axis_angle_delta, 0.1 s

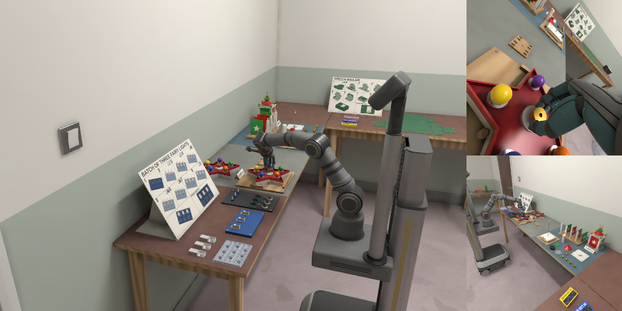R 478 -254 842, 1 1 -100, -27 -96 -1, 20, tips 13 21 105, 20 53 106, 5 54 106. Base. Camera 17 1524 1640, 32 -87 -37, -94 -34 -1

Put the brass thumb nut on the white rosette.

position: 0.1 0.1 0.0; rotation: -0.01 0.01 -1.00 32.5; gripper: 0.5; thumb: -0.1 0.1 0.0; index: -0.1 -0.4 -0.1; middle: 0.0 -0.3 -0.2
base: 0.0 0.0 0.0
